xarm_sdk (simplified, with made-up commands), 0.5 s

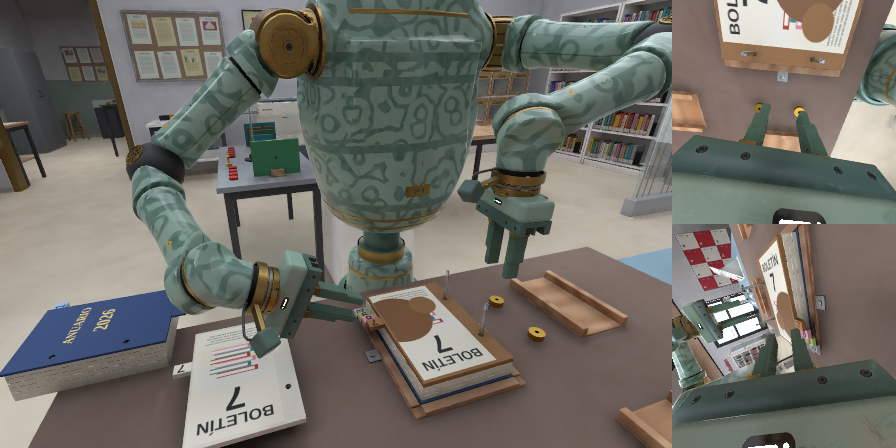R 334 -238 89, 9 90 -42, -4 -42 -91, 20. L 370 12 123, 1 0 -100, -98 22 -1, 38. Base. Camera 714 -401 403, -86 33 -40, 37 93 -3
right.set_servo_cartesian([334.5, -237.8, 89.2, -114.9, 0.1, -5.5])
right.set_gripper_position(153)
left.set_servo_cartesian([370.2, 12.0, 122.8, -179.5, -0.1, -102.7])
left.set_gripper_position(291)
base.move(0.0, 0.0, 0.0)

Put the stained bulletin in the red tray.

right.set_servo_cartesian([334.1, -234.7, 54.6, -115.4, 0.1, -4.8])
left.set_servo_cartesian([369.9, 11.9, 123.1, -179.5, -0.1, -102.7])
base.move(0.0, -0.1, 0.0)
